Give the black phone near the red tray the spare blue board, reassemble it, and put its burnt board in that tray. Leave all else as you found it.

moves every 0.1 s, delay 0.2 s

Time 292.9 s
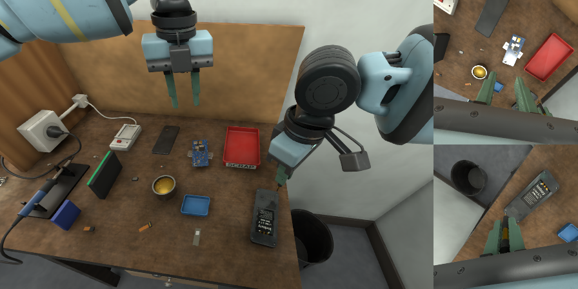C546 R536582309500600500415500447011e604521274 L485556337500600500598500522032e419517300 E508545

R500500500500552500500e498493499
R500499500500552500500
R500499500500552500500e497489498
R500500500500552500500
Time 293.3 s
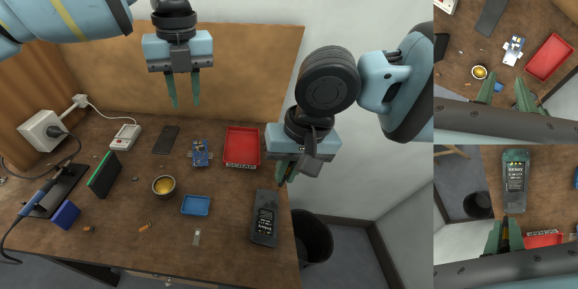C546 R537582309500600500403500524011e604518273 L485556337500600500598500522032e419517300 E508545

R500500500500552500500
R500500500500553500500e498491498
R500500500500552500500
R500500501500548500500
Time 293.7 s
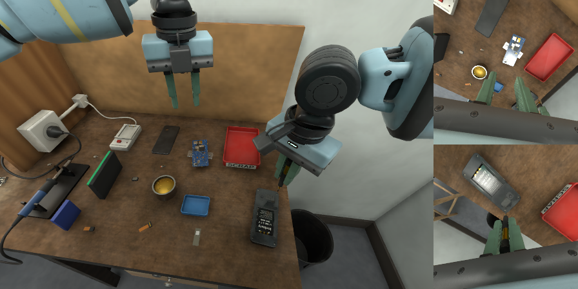C546 R536582308500600500449500586011e603514272 L485556337500600500598500522032e419517300 E508545

R500501500500530500500
R500499500500511500500
hold
hold
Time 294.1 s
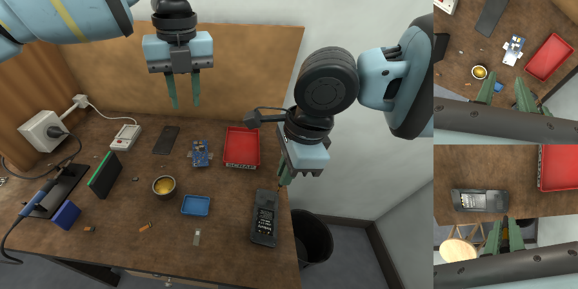C546 R536583309500600500503500600011e602512272 L485557337500600500598500522032e419517300 E508545

R500507500
R500512499500496500500e499504502
R500509499500478500500e501504501
R501504500500458500500e503507501
